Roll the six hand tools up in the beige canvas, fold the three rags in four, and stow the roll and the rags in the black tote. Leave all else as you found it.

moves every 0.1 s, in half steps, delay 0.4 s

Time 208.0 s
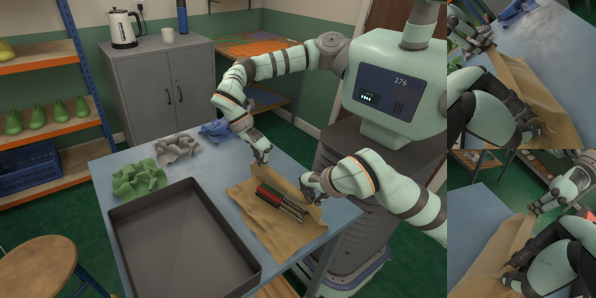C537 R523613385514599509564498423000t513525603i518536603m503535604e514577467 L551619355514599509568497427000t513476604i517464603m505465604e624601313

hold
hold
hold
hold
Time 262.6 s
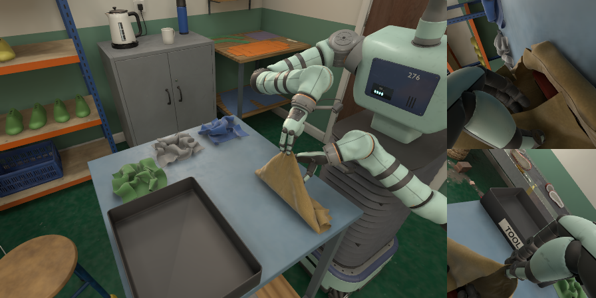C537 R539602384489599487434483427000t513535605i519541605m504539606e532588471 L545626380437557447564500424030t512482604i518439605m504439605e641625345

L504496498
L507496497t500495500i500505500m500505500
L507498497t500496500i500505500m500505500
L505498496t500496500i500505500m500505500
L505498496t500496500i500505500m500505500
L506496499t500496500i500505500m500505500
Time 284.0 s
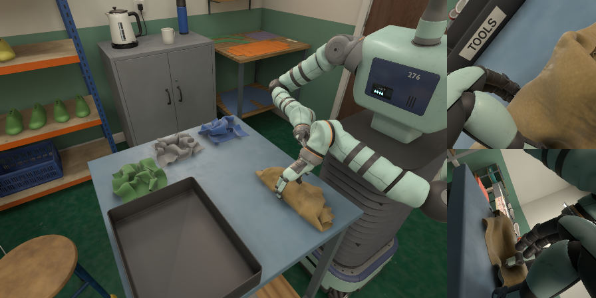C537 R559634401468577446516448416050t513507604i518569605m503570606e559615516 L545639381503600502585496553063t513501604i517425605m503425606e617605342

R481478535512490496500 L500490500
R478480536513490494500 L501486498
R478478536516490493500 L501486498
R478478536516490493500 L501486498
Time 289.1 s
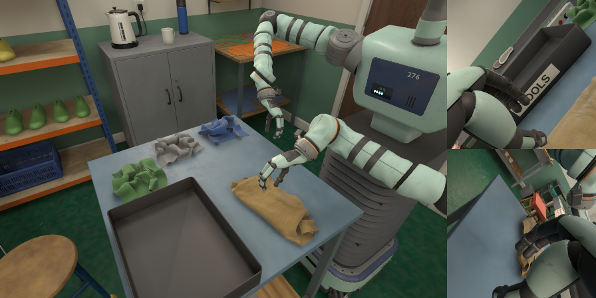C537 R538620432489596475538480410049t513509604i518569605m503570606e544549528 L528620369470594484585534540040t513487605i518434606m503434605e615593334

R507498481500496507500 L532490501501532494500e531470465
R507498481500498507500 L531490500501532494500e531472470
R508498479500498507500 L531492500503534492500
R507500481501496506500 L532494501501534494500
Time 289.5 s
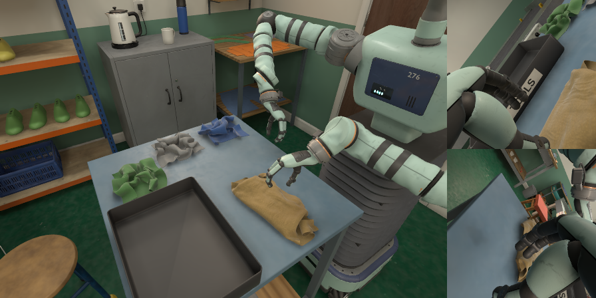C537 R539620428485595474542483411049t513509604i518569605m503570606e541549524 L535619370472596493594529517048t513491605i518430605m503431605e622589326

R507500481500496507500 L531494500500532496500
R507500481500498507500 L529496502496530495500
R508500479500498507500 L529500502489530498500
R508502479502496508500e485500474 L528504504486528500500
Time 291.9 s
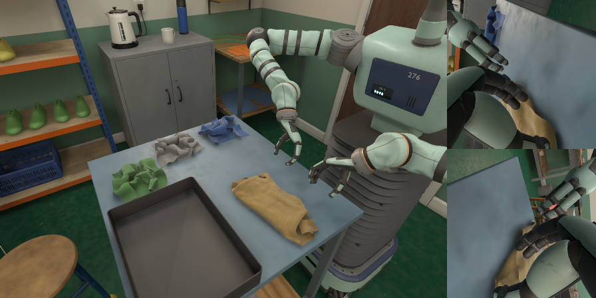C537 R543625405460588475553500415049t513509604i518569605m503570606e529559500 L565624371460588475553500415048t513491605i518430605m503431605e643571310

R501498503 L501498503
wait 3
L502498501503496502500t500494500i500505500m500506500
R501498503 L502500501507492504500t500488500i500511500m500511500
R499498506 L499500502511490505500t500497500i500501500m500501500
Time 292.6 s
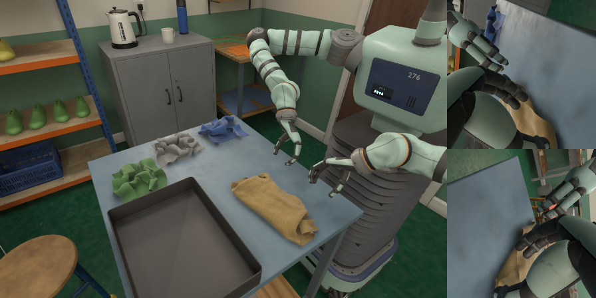C537 R543625405460588475553500415049t513509604i518569605m503570606e529560501 L565624371460588475553500415048t513491605i518430605m503431605e643571310

R497498508 L498500503515486507500t501490498i499506499m500503499
R497498508 L499502502517480511500t500497500i500505500m500505500
R499500509 L497502501519478512500t500497500m500505500
R498500511 L496502502520478513500t500501500i500501500m501500500
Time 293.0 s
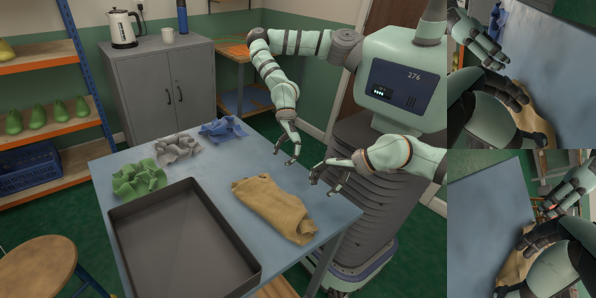C537 R543625405460588475553500415049t513509604i518569605m503570606e529560501 L564625371459588477556504418034t513484605i518437606m503438606e644573310

R496498510 L498504503520476513500t500490498i500507498m500503499
R496498510 L498504503520476513500t500499500i500501500m500502500
R496500510 L496502502520476513500t500496499i500504499
R496500510 L496502502520476513500t500504501i500497501
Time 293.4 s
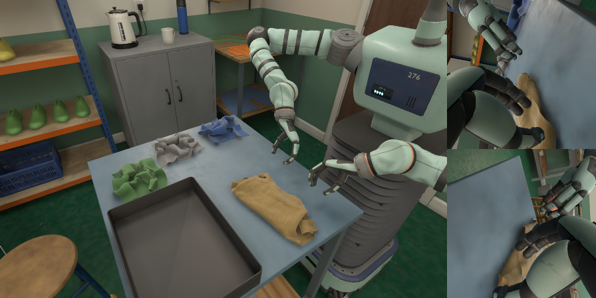C537 R542625407460588475553500415049t513509604i518569605m503570606e530559503 L563626371456588482567519428026t513480604i518442606m503441605e648581310

R496498510 L496504502520478513500
R496498510 L498504503520478513500
R497500508 L498504503519476514500e524560536
R497500508 L495506504518474513500
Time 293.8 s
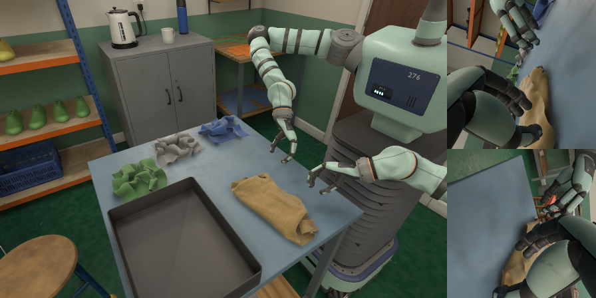C537 R541626409460588475553499415049t513509604i518569605m503570606e531558505 L562627372450586489577538448020t513476604i518445605m504442605e656597315

R497500508 L492508505516474512500
R499500506 L490508505513472513500
R499500506 L489510507511470512500
L488510509510470511500
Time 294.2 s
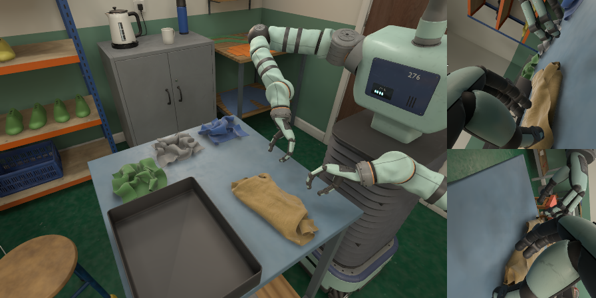C537 R540626411460588475553500415049t513509604i518569605m503570606e531558506 L561628373445583492580550467024t513479604i518442606m504443605e660607321

R500498504 L486512508509470512500
R500498504 L487512506509470512500
R501500503 L489510507508470510500
R501500503 L488510509508470510500
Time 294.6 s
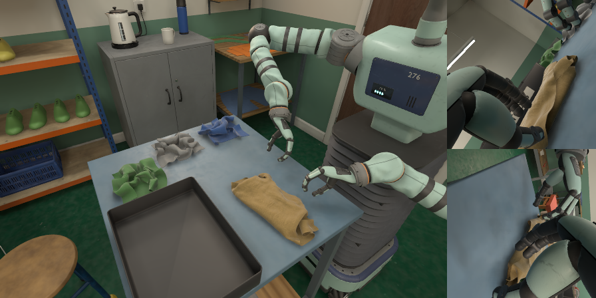C537 R539627412460588475553500415049t513509604i518569605m503570606e532557507 L558631374440579488580559490024t513479604i518442606m504443605e663622334

R500498504 L488512509510472511500e491526572
R501498503 L488510504508476510500
R502498501 L487506502505482508500
R502498501 L488502500502490504500
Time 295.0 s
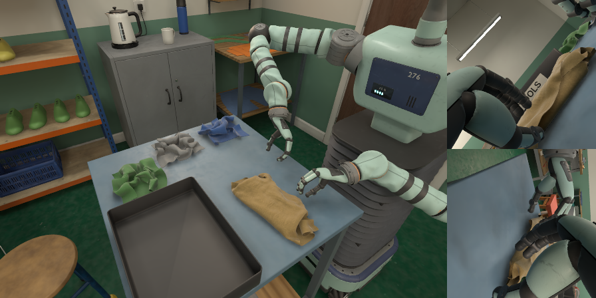C537 R538627413460588475553500415049t513509604i518569605m503570606e532557508 L554634375437575479575566512024t513479604i518442606m504443605e664633352

L489500498501494503500
L489498495501496503500
L488498493502498501500
L486500492
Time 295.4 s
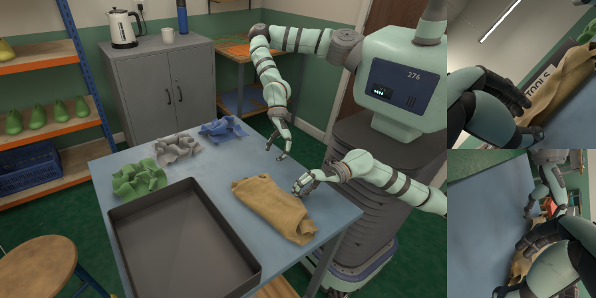C537 R538627413460588475553499415049t513509604i518569605m503570606e532557508 L551636376437572473567569527024t513479604i518442606m504443605e662638365

L485498490
L485498493
L487498494
hold
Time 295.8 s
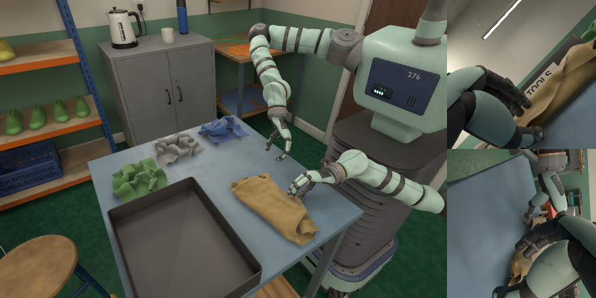C537 R538627413460588475553499415049t513509604i518569605m503570606e532557509 L548636374437572472566569530024t513479604i518442606m504443605e659638367

hold
L503496499
hold
hold
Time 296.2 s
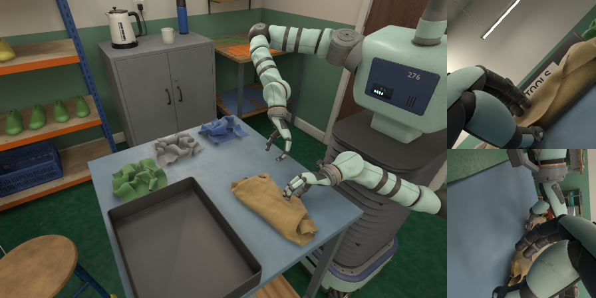C537 R538627413460588475553499415049t513509604i518569605m503570606e532557509 L544637373437572472566569529024t513479604i518442606m504443605e656637367

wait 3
L502496497
hold
L503498499
hold
Lt500495500i500506500m500505500
L504496500
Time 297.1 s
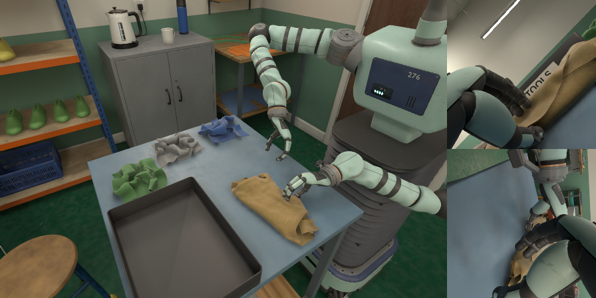C537 R538627413460588475553499415049t513509604i518569605m503570606e532557509 L544637373437572472566569529024t513479604i518442606m504443605e656637367

L504494500t500495500i500506500m500505500
L504494500t500496500i500506500m500505500
Lt500496500i500506500m500505500
L503496502t500496500i500507500m500505500
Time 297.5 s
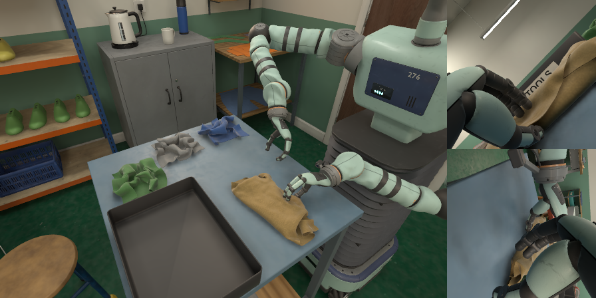C537 R538627413460588475553499415049t513509604i518569605m503570606e532557509 L545637373437572472566569529019t513477604i518445606m504445605e656637367

L505494503t500496500i500507500m500505500
Lt499496500i500507499m500505500
L504496500t499495500i500507498m500506500
Lt500495500m500506500
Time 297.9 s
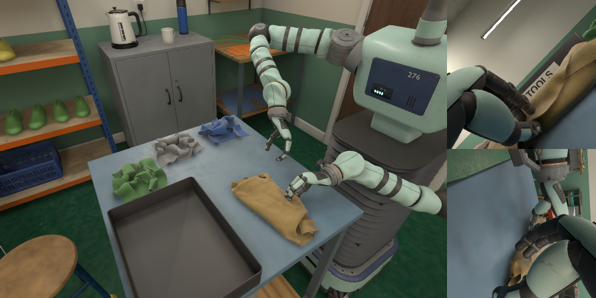C537 R538627413460588475553499415049t513509604i518569605m503570606e532557509 L545636373437572472566569529007t513472604i518452606m504451605e657637367

Lt500494500m500506500
Lt500493499m500503499
Lt501488496i498508497m500504498
Lt502480492i497513494m501507496
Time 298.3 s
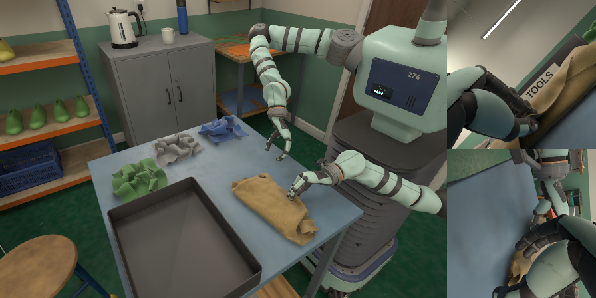C537 R538627413460588475553499415049t513509604i518569605m503570606e532557509 L545636373437572472566569529000t512469605i519459605m504458606e657638367

Lt503475489i497516492m501509495
hold
L503496499
Li497514493
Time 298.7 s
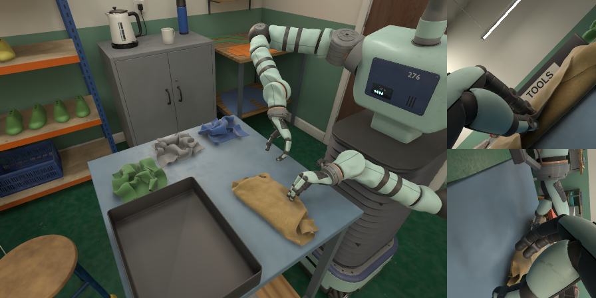C537 R538627413460588475553499415049t513509604i518569605m503570606e532557509 L545636373437572472566569529000t512467605i518460605m503460606e657638367

hold
hold
hold
hold
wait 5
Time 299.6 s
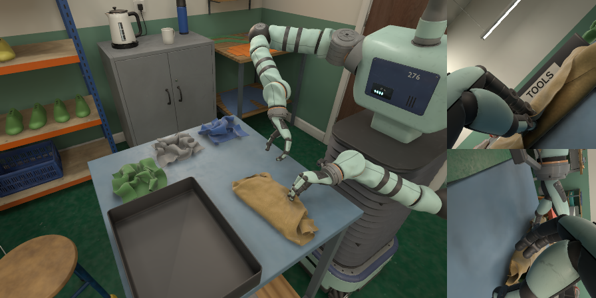C537 R538627413460588475553499415049t513509604i518569605m503570606e532557509 L545636373437572472566569529000t511466605i518461604m504460606e657638367

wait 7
L501488498502500497500e489494488
L498478496504498493500e477492484
L493468496505498489500e466490486
L492460495507496485500e457488485
L492456495508496484500e452484487
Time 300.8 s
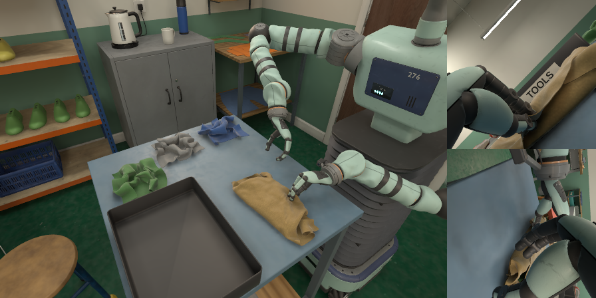C537 R538627413460588475553499415049t513509604i518569605m503570606e532557509 L545636373437572472566569529000t511466605i518461604m504460606e657638367

L490458494509496482500e447482491
L486458489509496482500e443478493
L482460487509494482500e440474494
L481462486510494480500e438470497
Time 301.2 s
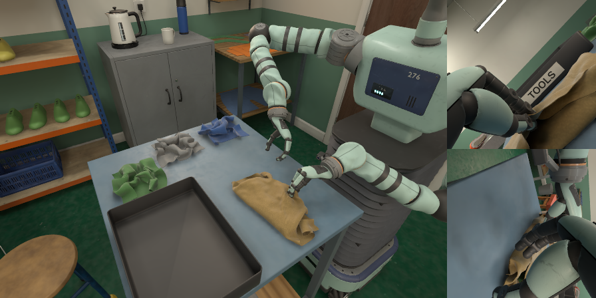C537 R538627413460588475553499415049t513509604i518569605m503570606e532557509 L544630372443578473570563533000t511466605i518461604m504460606e650635364

L478464482510494480500e438468497
L477466481510494480500e439466495
L475468480512492481500e440462494
L472472480512492481500e444458491
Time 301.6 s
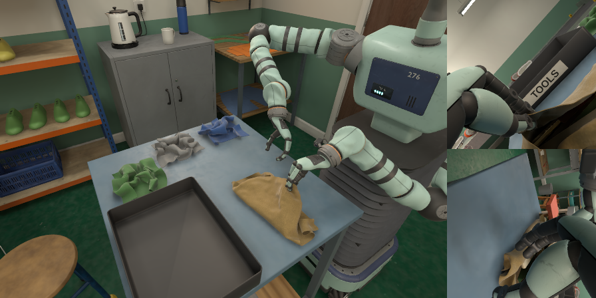C537 R538627413460588475553500415049t513509604i518569605m503570606e532557509 L541622370456587477577550540000t511466605i518461605m504460606e638631362

L470476479511494483500e448454489
L472480478511494483500e453452485
L473482476510494485500e458452484
L479486480507494488500e467460484
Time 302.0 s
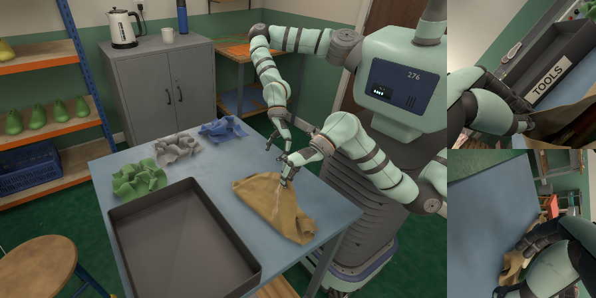C537 R538627413460588475553499415049t513509604i518569605m503570606e532557509 L536615366471594483581534547000t511466605i518461605m504459606e625623361

L487488487505496492500e477470488
L494492494e488484493
hold
hold
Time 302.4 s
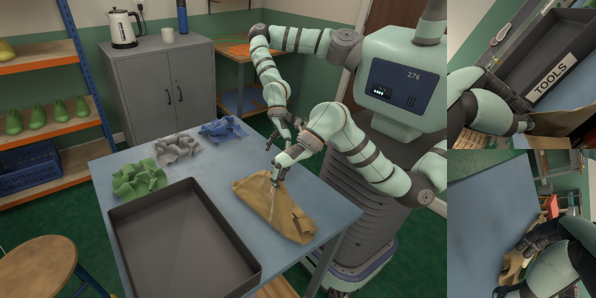C537 R538627413460588475553499415049t513509604i518569605m503570606e532557509 L529612362485598490583519553000t511465605i518461605m504459606e614613359

L503496499502500501500
hold
hold
hold
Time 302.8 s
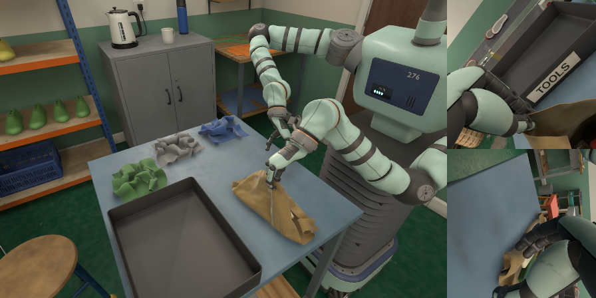C537 R538627413460588475553499415049t513509604i518569605m503570606e532557509 L527611360489599492582514555000t511465605i518461605m504460606e612609357

hold
hold
hold
hold
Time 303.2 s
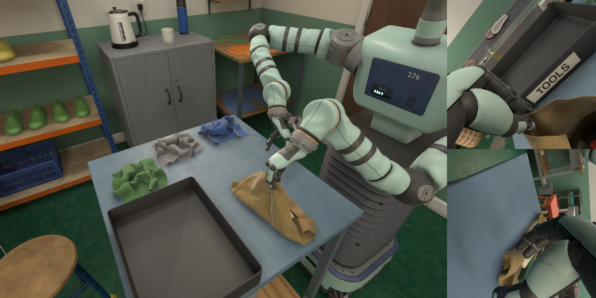C537 R538627413460588475553499415049t513509604i518569605m503570606e532557509 L527610360488599492582514555000t510465605i518461605m504460606e612609357

hold
hold
hold
hold
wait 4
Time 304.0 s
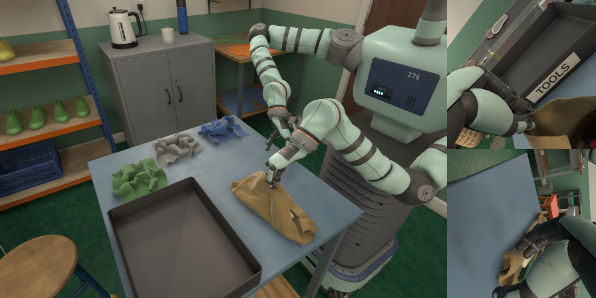C537 R538627413460588475553499415049t513509604i518569605m503570606e532557509 L527610360488599492582514555000t510465605i518461605m504460606e612609357

hold
hold
hold
hold
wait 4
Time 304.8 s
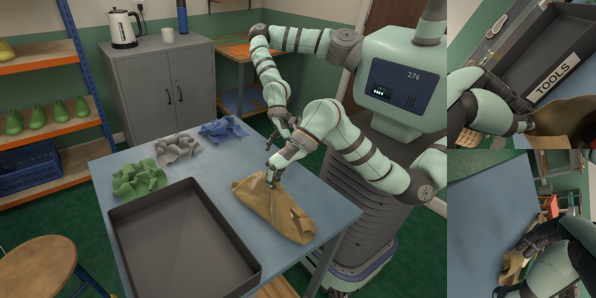C537 R538627413460588475553499415049t513509604i518569605m503570606e532557509 L527610360488599492582514555000t510465605i518461605m504460606e612609357

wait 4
R501494498501504498500t500504500i500496500m500496500 L502498497500504500500
R500492496500508496500t500505500i500495500m500494500 L500498493500512500500e504488472
R503488492498514492500t500505500i500495500 L496498488500518500500
R504484490497518489500t499504500i500496500m500496500 L493498484500524500500
R502482489498522487500t500503500 L491498485500530500500
R500482488500524486500t500509499i500494499m500496499 L488498481500532500500
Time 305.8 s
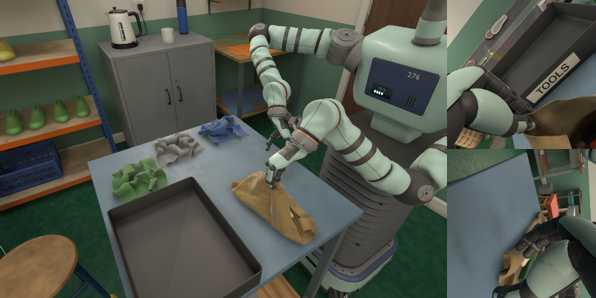C537 R538627413460588475552499414047t513509604i518569605m503569606e532557509 L527611360488599492583514554000t510465605i518461605m504460606e612609357

R501482487498524485500t500501500i500499500m500499500 L489500479502532501500
R501482487498524485500i500501500 L489500479502532501500
R500482488500524486500m500501500 L489500479500532500500
R500480488498526487500t500499500 L488498481499534502500
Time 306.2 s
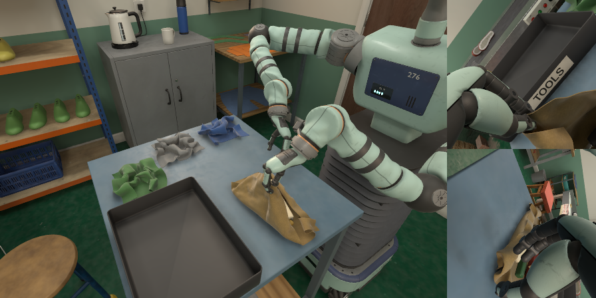C537 R538624411466592480537494407035t513515604i518563605m503563606e532558508 L524611357488599494592513536000t510465605i518461604m504460606e614606347

R501482487500526486500 L490500482501534503500
R500486486500524486500 L491502480502532501500
R499488483501526487500 L491504480502532501500
R497490482501526487500 L491506480501532503500
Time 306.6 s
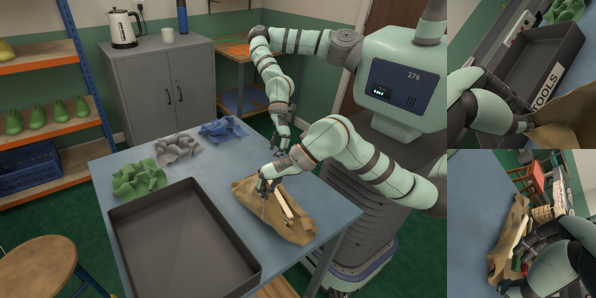C537 R537621409472595485521490403033t513516604i518562605m503562606e531559507 L521612353487599498598513515000t510465605i518461604m504460606e615603343

R498492480504526486500 L492508479501532503500
R499494478504526486500 L494510480501532503500
R499494478504526486500e493494462 L493510481501532503500
R499492478506526487500e493492462 L493510481501532503500
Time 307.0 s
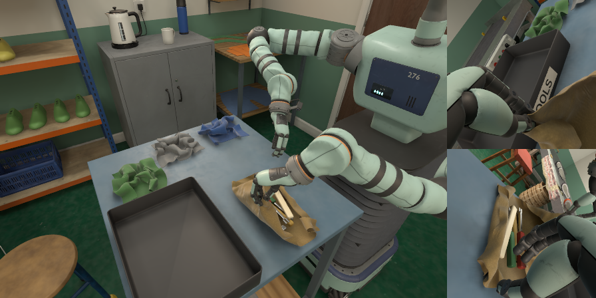C537 R537619406481598489500489401034t513516604i518562605m503562605e530560503 L518613349486599502599514490000t510465605i518461604m504460606e615600339

R498494480506526487500 L494510482500530504500
R498496485505522489500 L495506485499526502500
R500496488503516492500 L496504491499520502500
R500496493500510496500 L499502494499512502500
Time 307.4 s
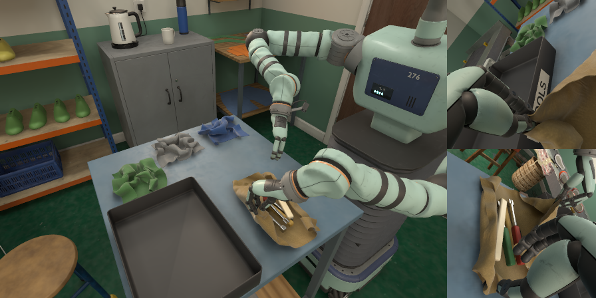C537 R536618401490599495479493402034t513516604i518562605m503562605e529559497 L516616344486599506593516466000t510466605i518461604m504460606e613596339

R502496497501504498500 L502498497500506500500
hold
hold
hold
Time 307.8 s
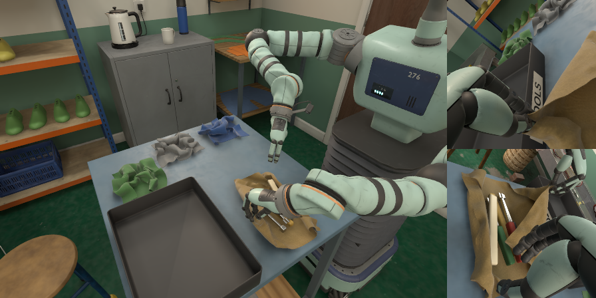C537 R536618398499600500463499407034t513516604i518562605m503562605e528559491 L514618341485598509584517449000t510466605i518461604m504460606e609590341

hold
hold
L505496503
hold
